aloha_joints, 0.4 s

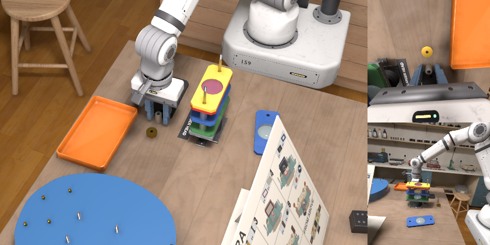R joints 19 28 100 -1 53 -16, 532 -172 22, 0 0 -100, -4 -100 0, 31. Torso joints 400. Camera 1325 142 1011, -61 -19 -76, -32 95 2
[0.329, 0.489, 1.753, -0.010, 0.928, -0.282, 0.28, 0.400]

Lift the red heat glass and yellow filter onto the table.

[0.328, 0.485, 1.747, -0.010, 0.938, -0.283, 0.29, 0.400]
